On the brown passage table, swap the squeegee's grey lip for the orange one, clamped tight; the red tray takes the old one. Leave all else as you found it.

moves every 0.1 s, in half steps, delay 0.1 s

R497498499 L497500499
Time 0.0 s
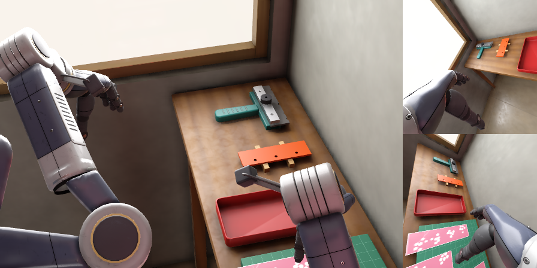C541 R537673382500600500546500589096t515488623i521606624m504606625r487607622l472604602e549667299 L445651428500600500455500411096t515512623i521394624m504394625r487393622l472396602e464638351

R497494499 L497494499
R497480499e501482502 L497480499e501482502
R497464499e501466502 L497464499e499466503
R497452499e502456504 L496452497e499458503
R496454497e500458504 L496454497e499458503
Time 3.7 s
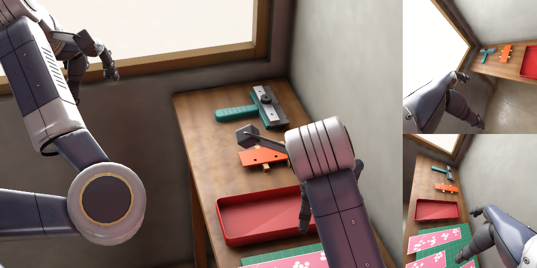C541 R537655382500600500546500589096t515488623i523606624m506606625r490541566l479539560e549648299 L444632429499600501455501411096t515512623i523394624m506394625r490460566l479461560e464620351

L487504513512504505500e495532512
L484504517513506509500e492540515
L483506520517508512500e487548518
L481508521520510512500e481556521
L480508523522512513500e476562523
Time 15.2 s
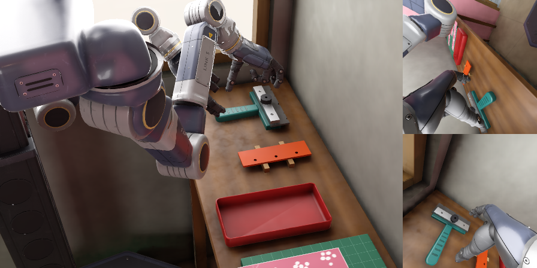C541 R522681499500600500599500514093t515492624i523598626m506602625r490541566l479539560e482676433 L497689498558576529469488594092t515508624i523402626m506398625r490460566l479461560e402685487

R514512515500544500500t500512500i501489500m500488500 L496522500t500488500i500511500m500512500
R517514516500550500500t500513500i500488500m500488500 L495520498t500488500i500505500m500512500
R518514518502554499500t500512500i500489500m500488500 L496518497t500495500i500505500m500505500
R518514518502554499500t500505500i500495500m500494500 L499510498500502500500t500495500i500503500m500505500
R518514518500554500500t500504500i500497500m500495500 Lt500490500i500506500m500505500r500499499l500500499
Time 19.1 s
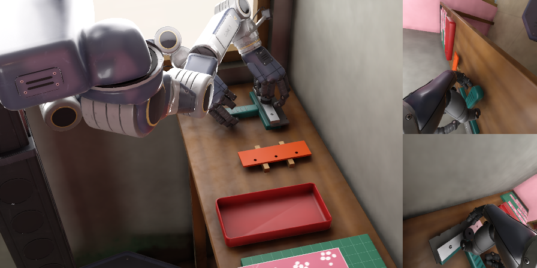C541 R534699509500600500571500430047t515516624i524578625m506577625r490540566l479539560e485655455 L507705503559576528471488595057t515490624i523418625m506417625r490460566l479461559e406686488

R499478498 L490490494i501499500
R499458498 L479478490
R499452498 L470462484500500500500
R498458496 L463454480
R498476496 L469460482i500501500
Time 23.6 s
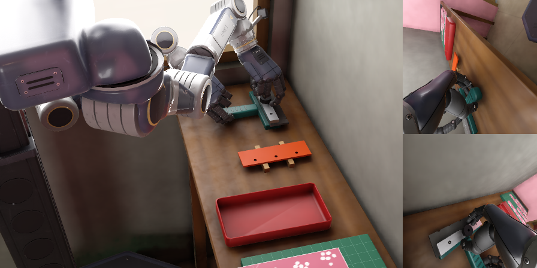C541 R532699509500600500572500430043t515518624i524575625m506575625r490540566l479539560e484656455 L505705503558576528470488595026t515474624i524433625m506433625r490459558l479460552e404686487

R499498498500494500500t500502500i500499500m500499500l500500499 Lr500499499l500499499
R499498498500490500500t501509497i499496498m500497498r500500498l500500498
R499500498500480500500t502520493i498492497m500493496r500500497l501500497
R499500498500450500500t502525491i498488496m500489495 Lr499498499
R501498497500418500500t501523492r500500497l501501497
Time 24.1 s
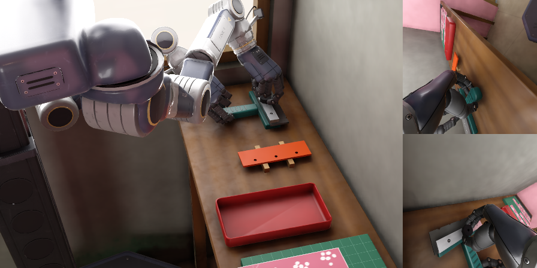C541 R532699509500600500577500436024t516528624i524566625m506567625r490541565l478539559e483659453 L505705503558576528469488594026t515474624i524433625m506433625r490458556l478458551e404686487

R501498497501406502500t501524492i498486496m500488496r500500497
R500498496501404502500l500500498
R501498497502402499500t501524491r500500497l500500498
R499500498502402499500t501525491i499488497m499489496l500500498
R499500498500402500500
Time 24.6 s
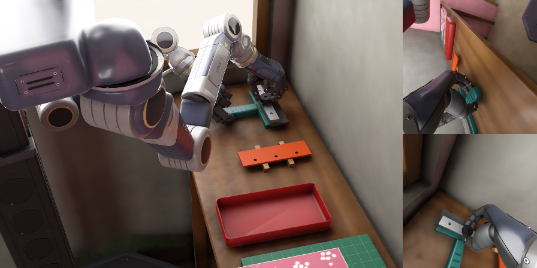C541 R532699509499600499599501511022t516528624i523565625m507565625r490540561l479540555e483676434 L505705503558576528469488594026t516474624i524433625m506433625r490457556l478458551e404686487

R499500498500402500500r500501497l500501498
R499500498501402502500
R501500497501402502500
R502500499501402502500r499501499l500501499
R500500500501404502500
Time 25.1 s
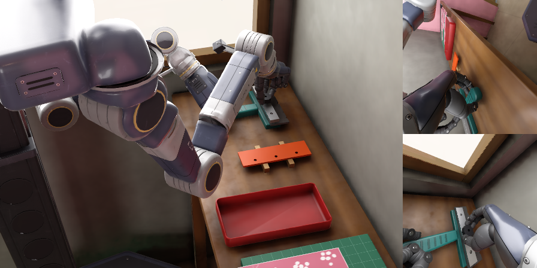C541 R531699509500600499541501591022t515529624i524565625m506565625r491541557l479541552e488679424 L505705503558576528469488594026t516474624i524433625m506433625r490457556l478458551e404686487

R500500500501404502500
R500500500501408502500r500501499
R499498498501442502500
R499498498
Rt501521493i498490497m500490497
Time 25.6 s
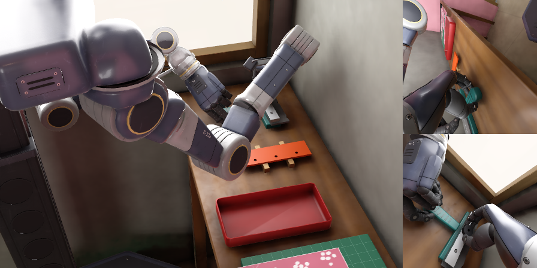C541 R532698509501600500463500593022t515529624i524565625m506565625r490542556l478542551e501671428 L505705503558576529469488594026t516474624i524433625m506433625r490457556l478458551e404686487

Rt501517495i498492498m500493498r500501500
hold
Rm500492497
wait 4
R502500499
hold
Rt500518494i499491497
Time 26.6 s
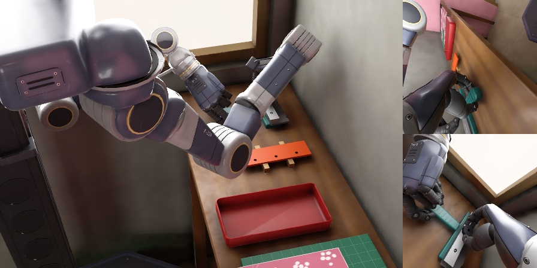C541 R532698509500600500462500593022t515528624i523565625m506566625r490543556l478542551e501670428 L505705503558576529469488594026t516474624i524433625m506433625r490457556l478458551e404686487

Rt501521493i499490497m500490496
Rt501524492i499489496m500489496
Rt501519494i499491497m500491497
R499500498500502500500t500506498i499497499m499497499
R499500498500504500500t500499500i499501500m499501500
R499500498500506500500t500498500i499502500m500502500
R499500498500516500500t500497500i500503500m500503500
R499500498500548500500t500496500i500504500m500504500
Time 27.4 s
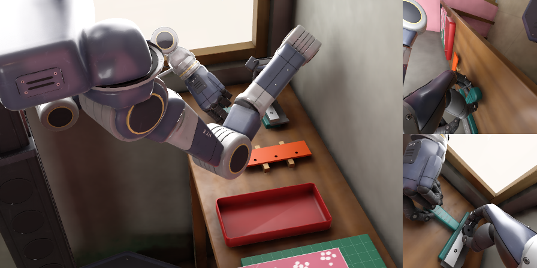C541 R532699509500600500464500593025t515527624i524566625m506567625r490543556l478542551e501671428 L505705503558576529469488594026t516474624i524433625m506433625r490457556l478458551e404686487

R497500499499582498500
R497498499499596498500r500499501l500499501
R497498499500598500500i500501500r500499502
R497500499500598500500r500498506l501498505
R497500499499600498500r500499504l501498504
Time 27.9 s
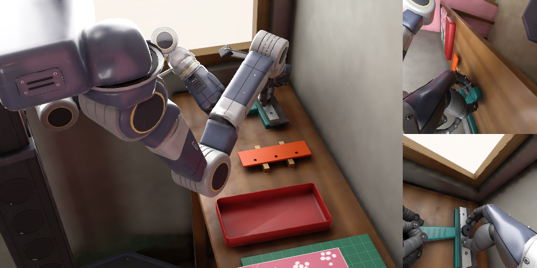C541 R532699509499600499536501593033t515523624i524571625m506571625r490542557l478541552e490678424 L505705503558576529469488594026t516474624i524433625m506433625r490457556l478458551e404686487

R497498499499600498500l500499502
R498498501499598498500r500498503l500499503
R498498501499598498500r500498504
R497498499499600498500
R499498498497600499500r500500502l501500502
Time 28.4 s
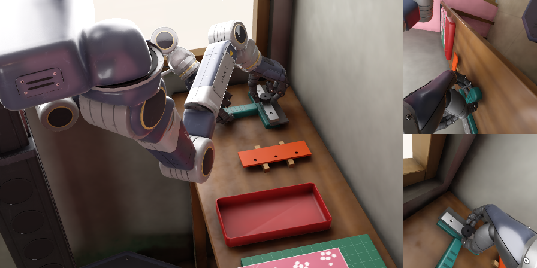C541 R532699510499600501597501525034t515522624i524571625m506571625r490539563l478538557e484676433 L505705503558576529469488594026t516474624i524433625m506433625r490457556l478458551e404686487

R499498498497598499500r500501501
R497498499498596501500r500501501l500501501
R496498497500590500500
R496496497499558498500
R498496496500522500500 Lt501467487
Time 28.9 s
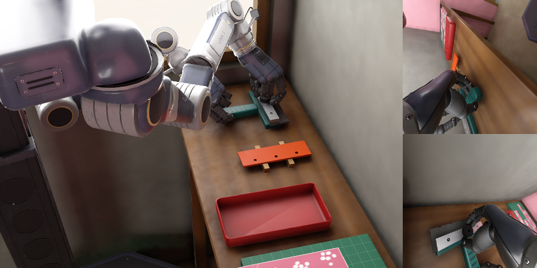C541 R532699510500600500578500438034t515522624i524571625m506571625r490540566l479539559e483658453 L505705503558576528469488594026t516474624i524433625m506433625r490457556l478458551e404686487

R498498496500504500500
hold
hold
R499500498501496502500t500502500i500498500m500498500
R499500498503496501500t500510500i500490500m500490500
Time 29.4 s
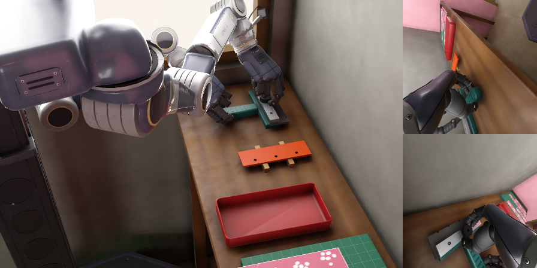C541 R532699509500600499572500430034t515522624i524571625m506571625r490540566l478539559e484655456 L505705503558576528469488594026t515474624i524433625m506433625r490457556l478458551e404686487

R498500496502496499500t500506499i500498499m500497499
R498500496500494500500t500501500i500498500m500498500
R499500498500490500500t500506499i499497500m500497499
R501498497500480500500t501516496i499491498m500491497r500500497l500500498
R501498497500450500500t502525491i498486496m500487495l501500497
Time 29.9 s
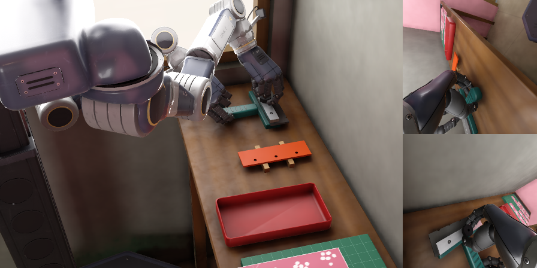C541 R532699510500600500576500435025t515527624i524566625m506567625r490540566l478539559e483657454 L505705503558576528469488594026t515474624i524433625m506433625r490457556l478458551e404686487

R499500498502418499500t502526491m500487495r500500497
R498500496502406499500r500500497l501501498
R500498496500404500500m499487495l501500498
R501500497500402500500r500500497l500500498
R499500498500402500500r500500497l500500498
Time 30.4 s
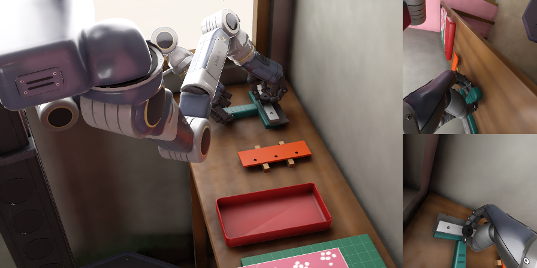C541 R532699509499600500600501501021t516529624i523564625m506565625r490540561l479540556e483673438 L505705503558576528469488594026t515474624i524433625m506433625r490457556l478458551e404686487

R499500498502404499500
R499500498502404499500t501525491r500501497l500501498
R499500498500402500500
R499500498500402500500
R499500498503404501500r499501499l500501499
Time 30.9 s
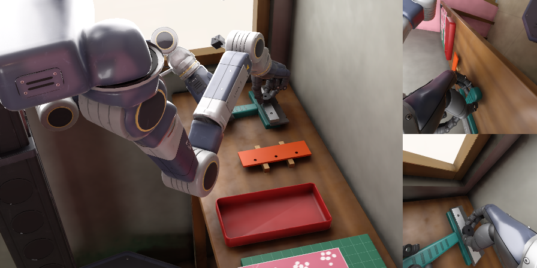C541 R531699509500600500558501581021t516529624i523564625m505565625r491541557l479541552e486679424 L505705503558576528469488594026t515474624i524433625m506433625r490457556l478458551e404686487

R499500498501404502500
R499500498500402500500
R500500500502408499500t500525491r500502499
R499498498503444501500
R499498498501482502500
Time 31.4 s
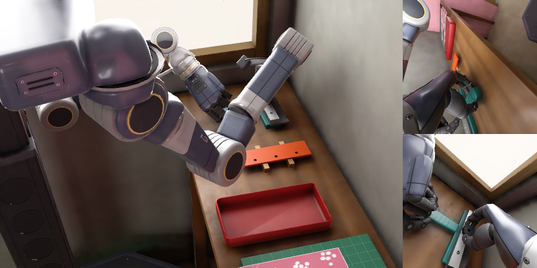C541 R532699509500600500479500598021t516529624i523564625m505565625r490542557l478542552e499672427 L505705503558576528469488594026t515474624i524433625m506433625r490457556l478458551e404686487

hold
hold
hold
Rt500519494i499491497m500491497
R499500498500504500500t500507498i500497499m500497499
R499500498499508498500t500499500i500501500m500501500
